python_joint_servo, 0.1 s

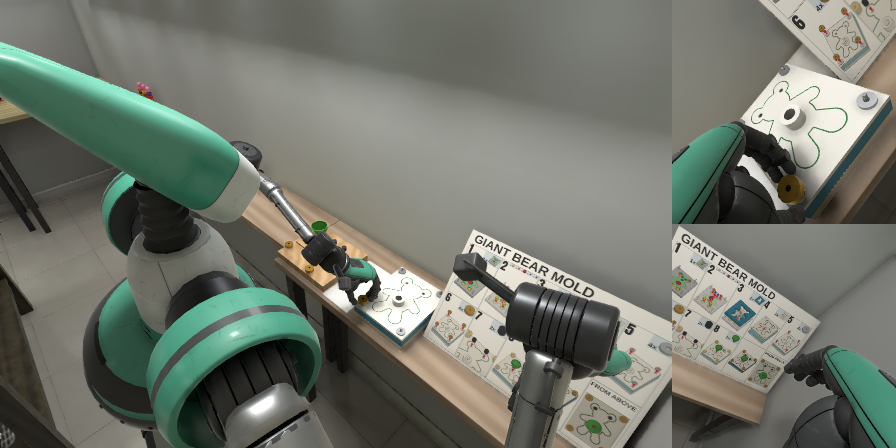R joints 2 66 46 128 78 -106 20, 338 -400 370, 0 0 -100, 100 0 0, 96, tips 15 -12 123, 21 106 124, 4 106 125, -13 107 122, -28 104 102. L joints 81 42 -108 125 31 -70 89, 392 50 67, -1 0 -100, -98 18 1, 29, tips 15 -25 124, 24 -69 125, 6 -69 125, -10 -40 65, -21 -39 59. Torso joints 347. Base. Camera -12 -479 810, 42 68 -60, 83 -55 -3
right.servo_j([0.032, 1.150, 0.806, 2.232, 1.370, -1.856, 0.348])
right.gripper.move(0.096)
right.move_thumb(0.015, -0.012, 0.123)
right.move_index(0.021, 0.106, 0.124)
right.move_middle(0.004, 0.106, 0.125)
right.move_ring(-0.013, 0.107, 0.122)
right.move_little(-0.028, 0.104, 0.102)
left.servo_j([1.421, 0.737, -1.877, 2.188, 0.532, -1.222, 1.549])
left.gripper.move(0.029)
left.move_thumb(0.015, -0.025, 0.124)
left.move_index(0.024, -0.069, 0.125)
left.move_middle(0.006, -0.069, 0.125)
left.move_ring(-0.010, -0.040, 0.065)
left.move_little(-0.021, -0.039, 0.059)
torso.move(0.347)
base.move(0.000, 0.000, 0.000)

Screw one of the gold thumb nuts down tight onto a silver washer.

left.servo_j([1.335, 0.563, -1.785, 2.104, 0.587, -1.628, 1.967])
left.move_thumb(0.015, -0.026, 0.124)
left.move_index(0.024, -0.068, 0.125)
left.move_ring(-0.010, -0.041, 0.066)
left.move_little(-0.021, -0.038, 0.058)
